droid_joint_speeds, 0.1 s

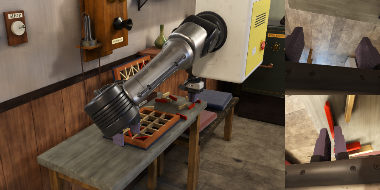R joints 49 75 -99 121 51 -57 -26, 288 -374 47, 0 0 -100, 100 -9 0, 11. L joints 20 72 -58 140 51 -82 66, 260 300 139, 0 -1 -100, 1 -100 1, 94. Torso joints 346. Camera -315 1119 668, 49 -80 -35, -85 -53 -1

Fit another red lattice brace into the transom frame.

[-0.04, -0.08, -0.01, -0.04, -0.05, 0.01, 0.06, 0.75, 0.00, 0.00, 0.00, 0.00, 0.00, 0.00, 0.00, 0.00, 0.000]
